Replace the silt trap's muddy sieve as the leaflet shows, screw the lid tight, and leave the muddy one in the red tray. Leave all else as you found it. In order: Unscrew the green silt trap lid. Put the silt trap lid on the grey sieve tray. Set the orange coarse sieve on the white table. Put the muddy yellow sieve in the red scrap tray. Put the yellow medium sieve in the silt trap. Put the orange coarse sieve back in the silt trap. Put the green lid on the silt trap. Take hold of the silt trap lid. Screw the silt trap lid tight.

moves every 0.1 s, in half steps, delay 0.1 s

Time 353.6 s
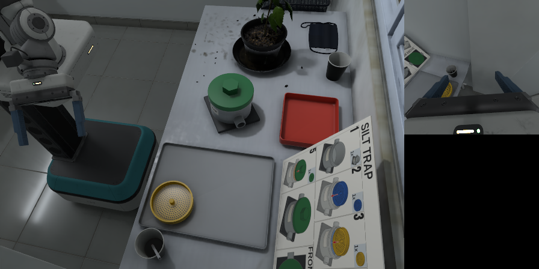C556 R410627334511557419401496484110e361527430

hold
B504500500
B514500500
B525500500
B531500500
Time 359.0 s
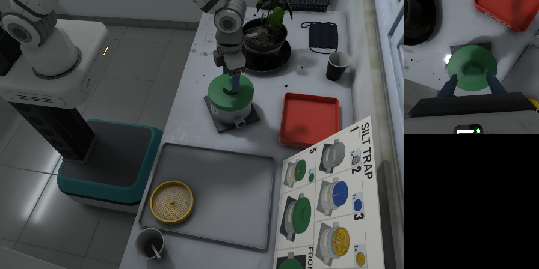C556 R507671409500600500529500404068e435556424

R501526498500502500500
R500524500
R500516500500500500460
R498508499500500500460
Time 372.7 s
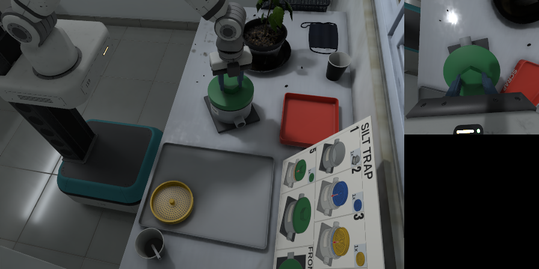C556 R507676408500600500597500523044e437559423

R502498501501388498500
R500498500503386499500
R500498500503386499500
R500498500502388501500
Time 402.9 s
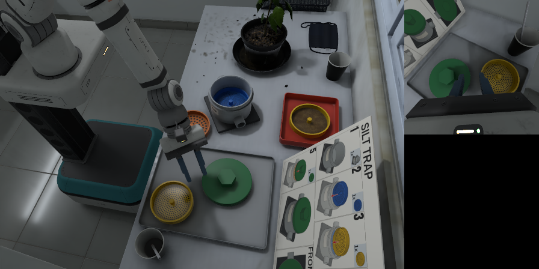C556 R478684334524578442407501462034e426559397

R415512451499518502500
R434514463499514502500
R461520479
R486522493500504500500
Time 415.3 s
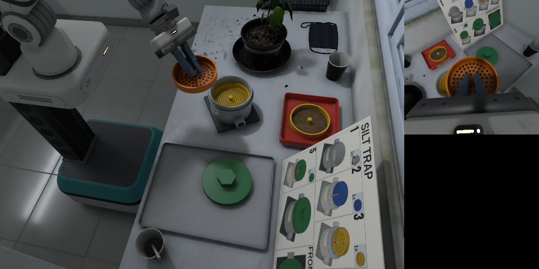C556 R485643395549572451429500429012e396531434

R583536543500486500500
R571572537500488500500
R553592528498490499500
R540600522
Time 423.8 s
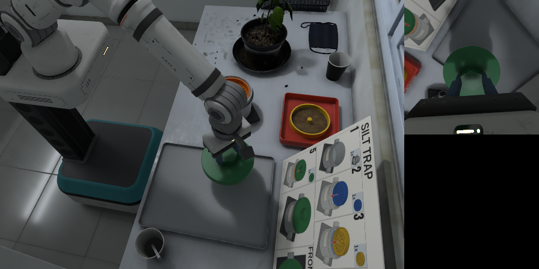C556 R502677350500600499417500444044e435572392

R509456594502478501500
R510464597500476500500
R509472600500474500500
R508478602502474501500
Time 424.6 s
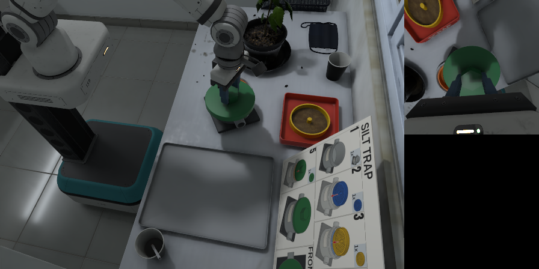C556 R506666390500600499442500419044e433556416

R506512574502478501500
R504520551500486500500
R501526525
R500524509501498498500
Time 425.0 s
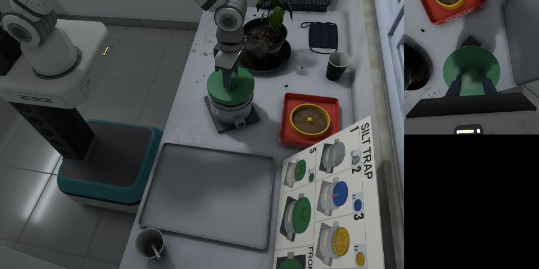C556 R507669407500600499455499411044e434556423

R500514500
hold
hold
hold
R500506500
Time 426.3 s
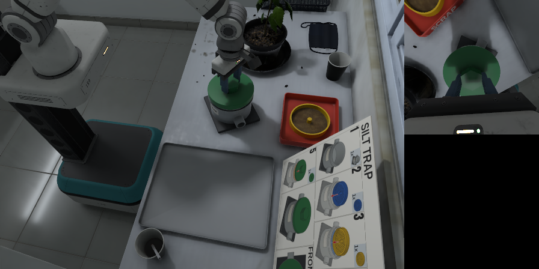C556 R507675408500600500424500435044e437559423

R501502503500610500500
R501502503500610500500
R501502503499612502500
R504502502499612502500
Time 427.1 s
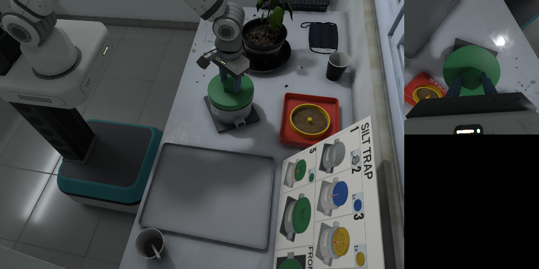C556 R507676408501600501444500583044e437558423

R504502500499612502500
R504502500499612502500
R504502500501610503500
R504502500501610503500
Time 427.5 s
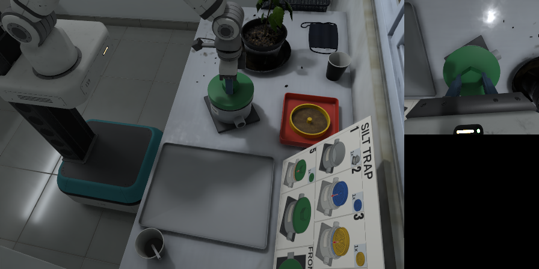C556 R507676408501600500524500597044e437558423

R504502500501612503500
R504502500501612503500
R505502498501612503500
R504500497501610503500
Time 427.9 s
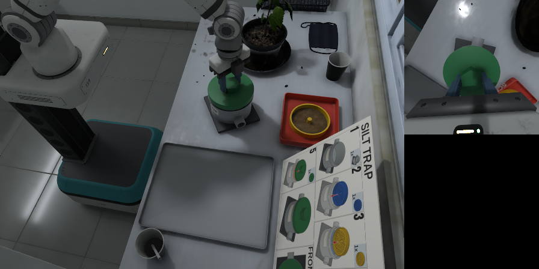C556 R507676408501600499588499548044e437558424

R504500497502610501500
R503500499502612501500
R503500499502612501500
R503500499502612501500
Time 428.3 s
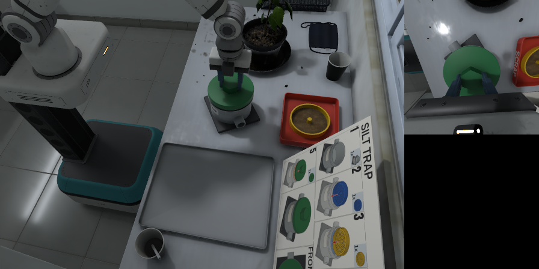C556 R507676408500600499594499467044e437558424

R501500498500612500500
R501500498500610500500
R500500500500606500500
R500500500500584500500
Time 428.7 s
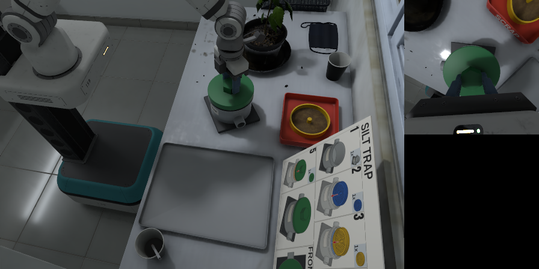C556 R507676408500600499539499408044e437559423

R500500500500558500500
R500500500500530500500
hold
hold
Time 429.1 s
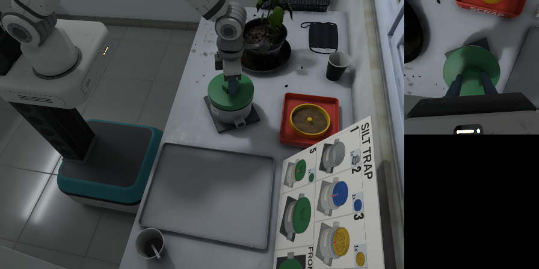C556 R507676408500600500503500400044e437559423

R500500500500500500517
hold
hold
hold
hold
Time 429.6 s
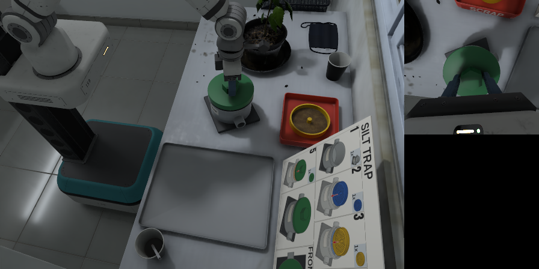C556 R507676408500600500503500400060e437559423

hold
R499500502500496500500
R499498502500478500500
R500496500500456500500
R500498500502426501500
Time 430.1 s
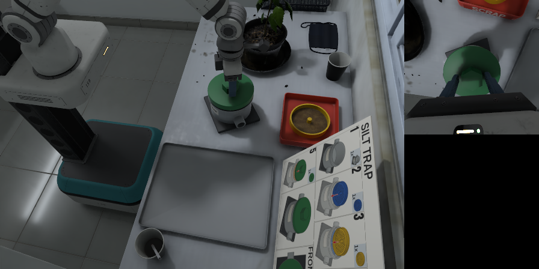C556 R507676408500600500510500401061e437559423

R500500500502402501500
R500500500500390500500
R500498500501386498500
R500498500500386500500
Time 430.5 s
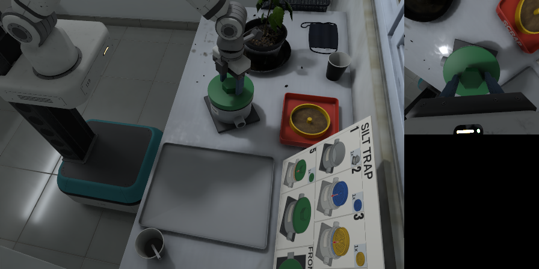C556 R507676408500600499570500428061e437559423

R500500500500388500500
R500500500500388500500
R500500500502386501500
R500500500502386501500
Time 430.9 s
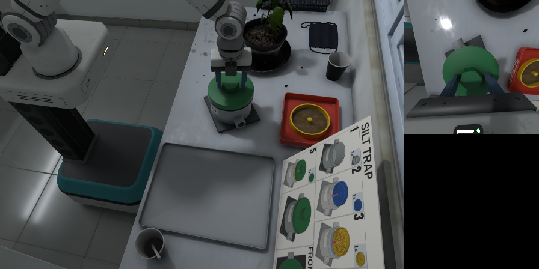C556 R507676408500600499600500505061e437558424

R500500500500386500500
R498500499500386500500
R500498500500388500500
R500500500500388500500
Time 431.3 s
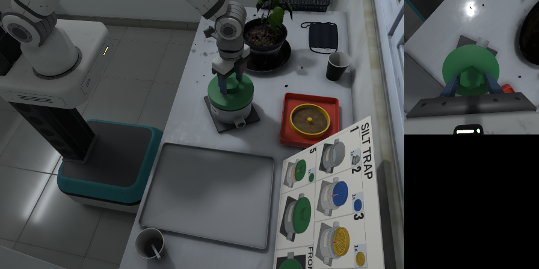C556 R507676408500600499562500578061e437559423

R500500500502386501500
R499500502502386501500
R500500500501386498500
R500498500501388498500
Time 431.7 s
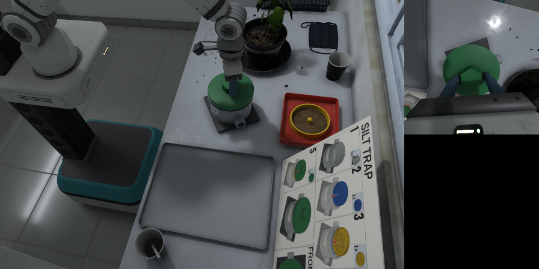C556 R507676408500600500482500598061e437559423

R498498499500392500500
R500500500500414500500
R499500502500440500460
R500500500500468500460
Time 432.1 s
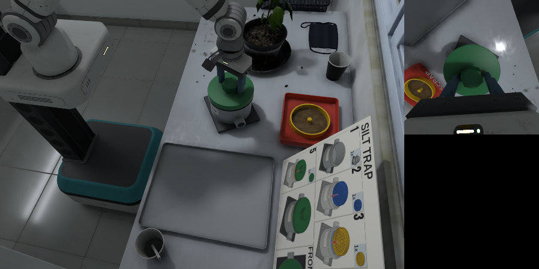C556 R507676408500600501419500559061e437559423

R500500500500490500460
R500500500500500500460
R503498499500500500460
R503498499500500500490
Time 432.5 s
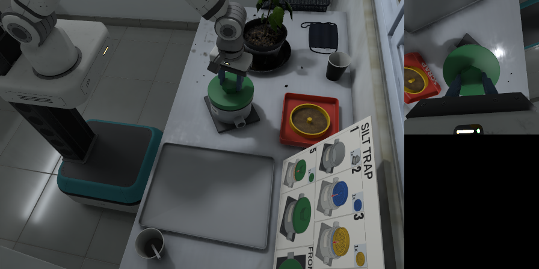C556 R507676408500600501412499547044e437559423

R503498499500504500490
R503500499500522500490
R503500499500546500500
R503500499498576499500
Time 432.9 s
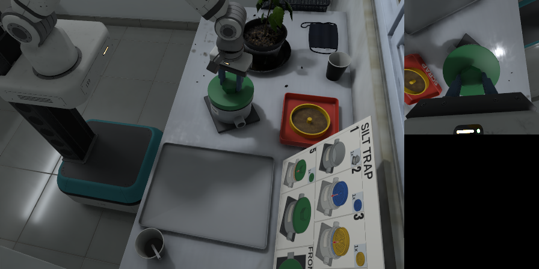C556 R507676408500600501415499552044e437559423

R501500498498600499500
R500500500498612499500
R500500500497614501500
R500500500497612501500
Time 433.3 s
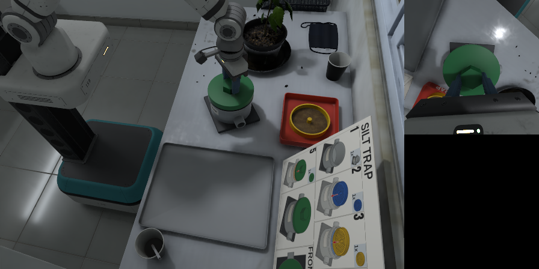C556 R507676408501600501466499594044e437559423

R500500500497612501500
R499500502499614502500
R501500503499614502500
R501500503499612502500
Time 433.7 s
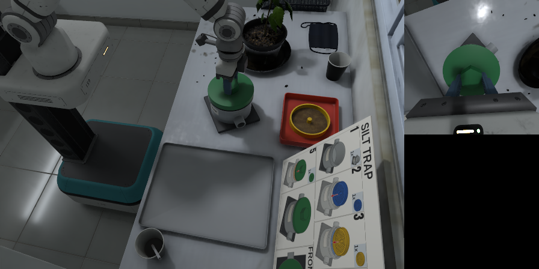C556 R507676408501600500549499587044e437558423

R501500503499612502500
R500500504499614502500
R502500505499614502500
R502500505501614503500
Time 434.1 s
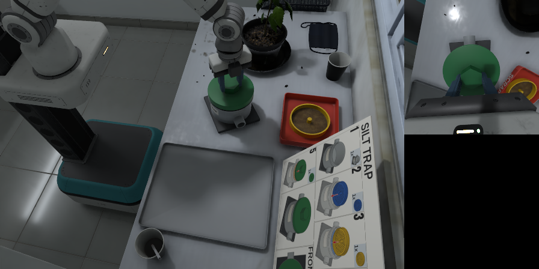C556 R507676408501600500598499521044e437558423

R502500505501612503500
R504500504501612503500
R504500504501614503500
R504500504501614503500
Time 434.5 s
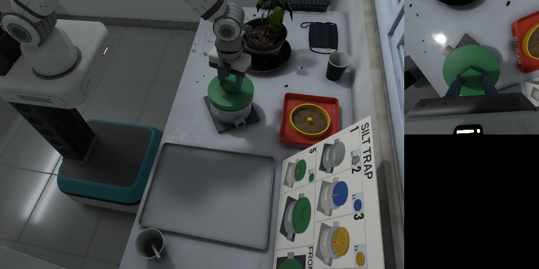C556 R507676408501600499581499441044e437558423

R504500504502608501500
R505500503502586501500
R505500503502558501500
R505500503502530501500
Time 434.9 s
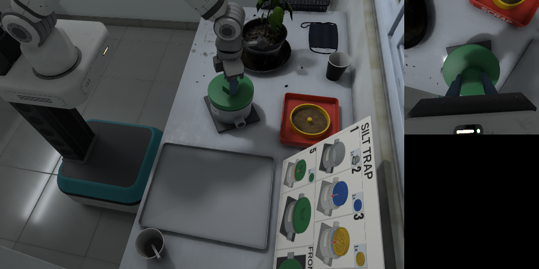C556 R507676408500600499517499401044e437559423

hold
R505498503502502501500
hold
hold
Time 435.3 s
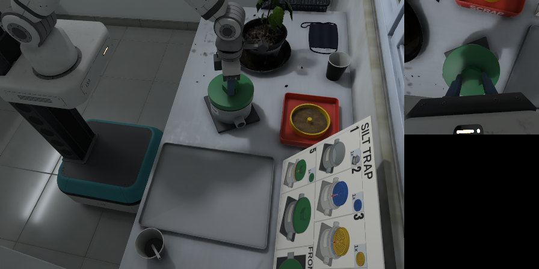C556 R507676408500600499503499400044e437559423

R506498501502498501517
hold
hold
hold
hold
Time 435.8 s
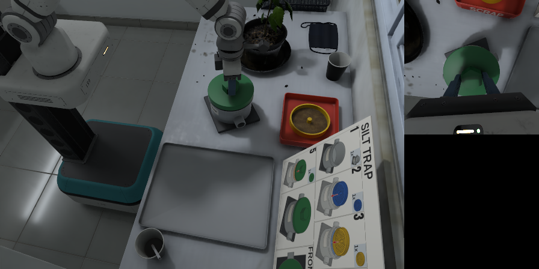C556 R507676408500600499503499400050e437559423

hold
R499500502500496500500
R499500502500480500500
R500500500500456500500
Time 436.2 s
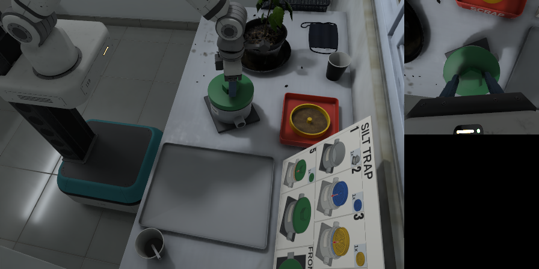C556 R507676408499600500505500400061e438559423

R500500500500426500500
R500500500502402501500
R500498500502390501500
R498500499501386498500
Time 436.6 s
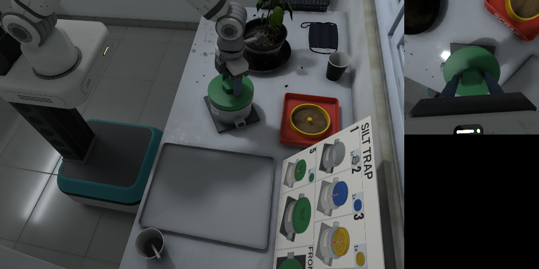C556 R507676408499600499544500410061e438559423

R500500500501386498500
R500498500500388500500
R500500500500388500500
R500500500500386500500
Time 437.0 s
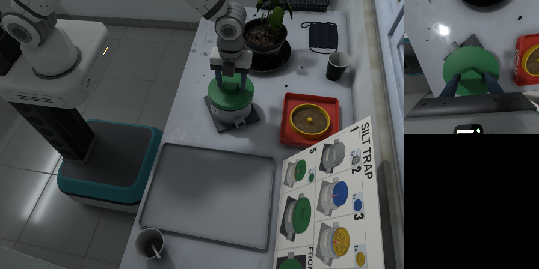C556 R507676408500600499596500473061e437559423

R498500499502386501500
R500500500502386501500
R500500500500386500500
R500498500500386500500
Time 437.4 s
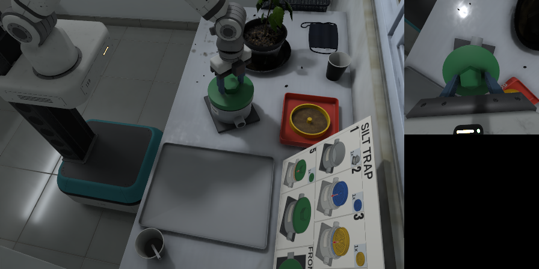C556 R507676408500600500577500563061e437559423

R499498502500388500500
R500500500500388500500
R500500500500386500500
R500500500502386501500
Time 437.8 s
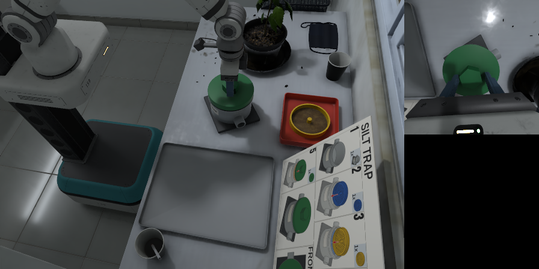C556 R507676408500600500504500600061e437559423

R500500500502388501500
R500500500501392498500
R498498499501414498500
R498498499500440500460
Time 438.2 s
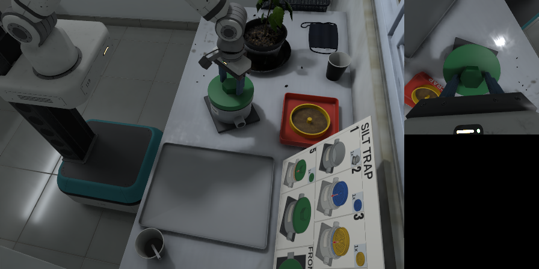C556 R508676408500600501428500570061e438559423

R500500500500468500460
R499500502500490500460
R499500502500500500460
R503498499498500499460
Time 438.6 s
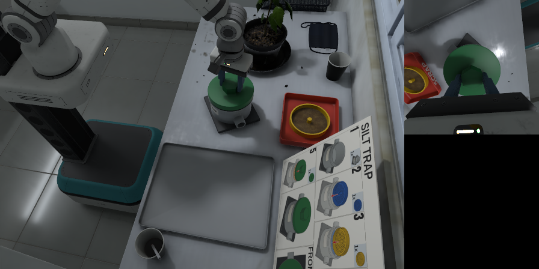C556 R507676408500600501412499547045e437559423

R503498499498500499490
R503500499500504500490
R503500499498522499490
R503500499498544499500
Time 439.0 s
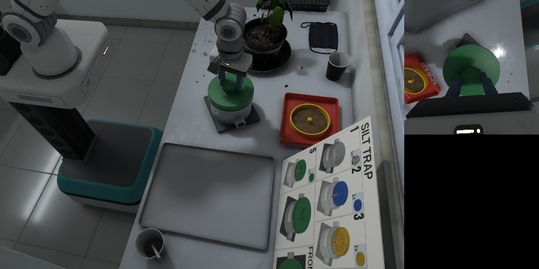C556 R507676408500600501412499547044e438559423

R501500498498574499500
R501500498498600499500
R500500500497612501500
R500500500497614501500
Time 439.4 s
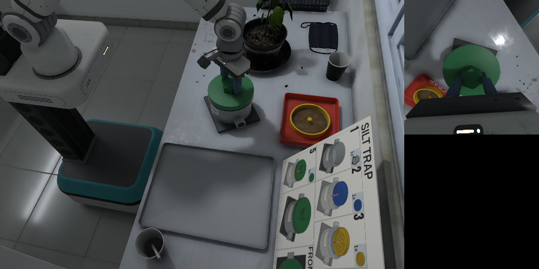C556 R507676408501600501447499585044e437559423

R500500500497614501500
R500500500499612502500
R499500502499612502500
R501500503499612502500
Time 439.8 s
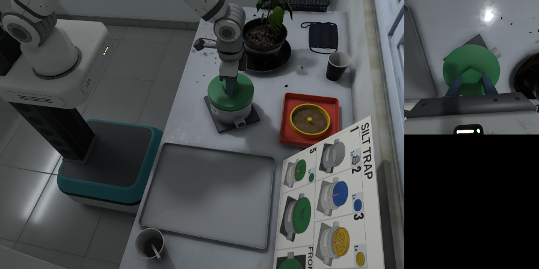C556 R507676408501600501519499598044e437559423

R501500503499614502500
R501500503499614502500
R500500504501612503500
R502500505501612503500
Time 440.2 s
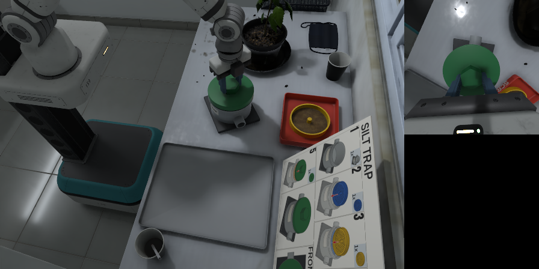C556 R507677408502600500591499541044e437559423

R502500505501614503500
R503500504501614503500
R503500504501612503500
R504500504501612503500
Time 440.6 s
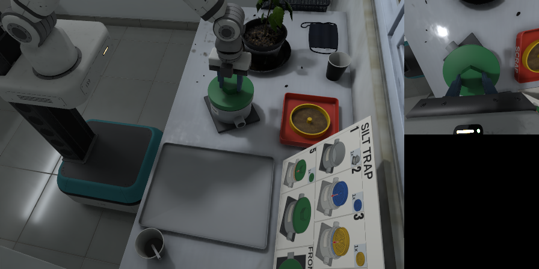C556 R507677408501600499591499459044e437559423

R504500504501612503500
R504500504502608501500
R505500503502586501500
R505500503502560501500
